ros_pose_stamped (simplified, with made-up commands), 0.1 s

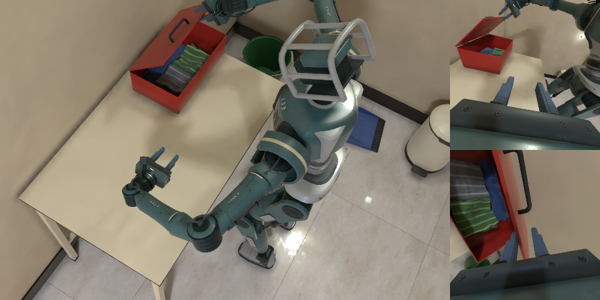R 612 -255 287, 74 1 -68, 68 2 74, 27. L 397 302 233, 1 -96 -29, -100 0 -1, 45. Base. Camera -70 940 1758, 18 -44 -88, -86 -50 7
right_pose: {position: {x: 0.6117, y: -0.2553, z: 0.2873}, orientation: {x: 0.639, y: 0.655, z: 0.284, w: 0.285}}
right_gripper: {position: 0.0271}
left_pose: {position: {x: 0.3969, y: 0.3023, z: 0.2331}, orientation: {x: 0.567, y: -0.567, z: 0.426, w: 0.420}}
left_gripper: {position: 0.0454}
base: {forward: 0.0000, left: 0.0000, turn_left: 0.000}

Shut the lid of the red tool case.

right_pose: {position: {x: 0.5992, y: -0.2555, z: 0.2753}, orientation: {x: 0.639, y: 0.655, z: 0.284, w: 0.285}}
right_gripper: {position: 0.0270}
left_pose: {position: {x: 0.3968, y: 0.3021, z: 0.2332}, orientation: {x: 0.567, y: -0.567, z: 0.426, w: 0.420}}
base: {forward: 0.0000, left: -0.0001, turn_left: 0.000}
